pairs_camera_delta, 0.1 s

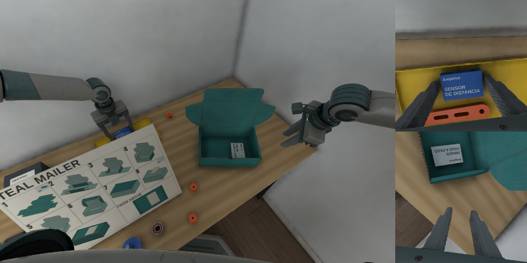R 327 27 655, -10 36 93, 35 -86 37, 35. L -352 10 830, 0 60 80, 79 -50 37, 89. Base. Head 5 53. Camera 1490, 0 -60 -80

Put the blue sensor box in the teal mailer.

R: position x=+0 y=+0 z=+0 | L: position x=+0 y=-1 z=+0 grip=+3 | base forward=+0 left=+0 turn_left=+0.0
